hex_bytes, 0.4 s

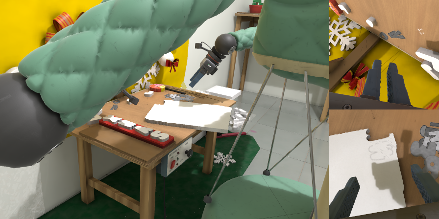R 138 305 1134, -58 81 6, 13 2 99, 79. L -175 319 977, -15 49 86, -75 51 -42, 11. Camera 827, 2 36 93, 100 -5 0

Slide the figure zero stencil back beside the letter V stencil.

7D78F47E48238557B04837CE71BD1C30F937954FFF
